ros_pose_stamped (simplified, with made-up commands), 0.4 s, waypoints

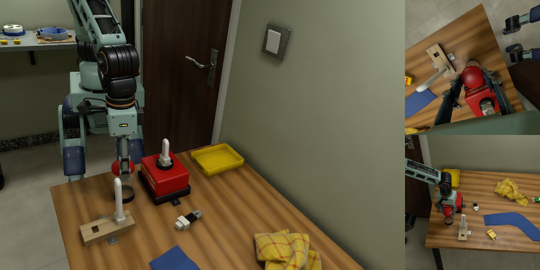R 544 13 109, 0 0 -100, -100 3 0, 56. Camera 1152 -63 597, -77 37 -53, 37 92 11
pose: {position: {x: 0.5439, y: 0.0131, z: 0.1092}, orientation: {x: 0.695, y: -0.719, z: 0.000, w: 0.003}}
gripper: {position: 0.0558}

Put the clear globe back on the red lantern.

pose: {position: {x: 0.5440, y: 0.0129, z: 0.1517}, orientation: {x: 0.736, y: -0.677, z: 0.000, w: 0.003}}
gripper: {position: 0.0466}
